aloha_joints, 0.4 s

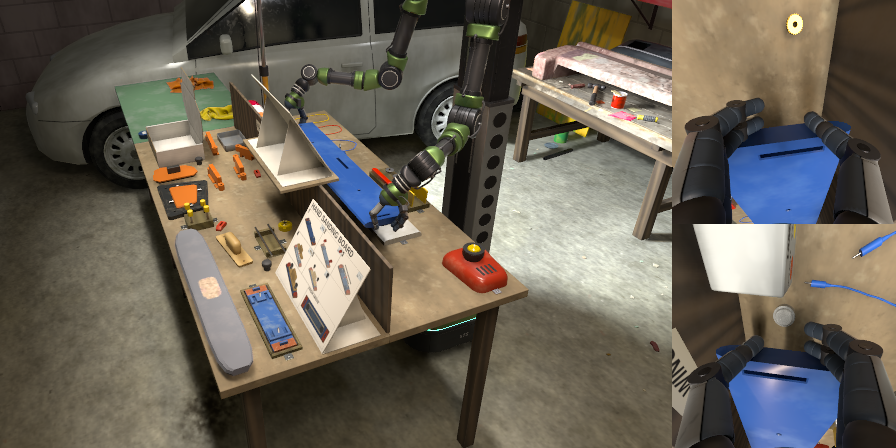R joints 33 8 86 39 -62 131, 549 -420 143, 14 11 -98, -97 -16 -16, 44, tips 0 -31 146, 12 30 147, -12 30 147. L joints 35 10 84 41 -63 128, 548 443 143, 15 -11 -98, 97 -15 16, 44, tips 0 31 145, 12 -30 146, -12 -30 147. Torso joints 812. Base. Camera 1306 1803 1154, -33 -77 -54, -92 40 -1
[0.618, 0.172, 1.463, 0.708, -1.097, 2.236, 0.35, 0.000, 0.031, 0.145, 0.012, -0.030, 0.146, -0.012, -0.030, 0.147, 0.572, 0.139, 1.505, 0.681, -1.077, 2.281, 0.35, 0.000, -0.031, 0.146, 0.012, 0.030, 0.147, -0.012, 0.030, 0.147, 0.812, 0.000, 0.000, 0.000]

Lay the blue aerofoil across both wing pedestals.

[0.685, 0.046, 1.624, 0.728, -1.194, 2.193, 0.38, 0.000, 0.036, 0.146, 0.012, -0.030, 0.146, -0.012, -0.030, 0.147, 0.636, 0.010, 1.668, 0.700, -1.169, 2.250, 0.38, 0.000, -0.036, 0.146, 0.012, 0.030, 0.147, -0.012, 0.030, 0.147, 0.812, 0.000, 0.000, 0.000]
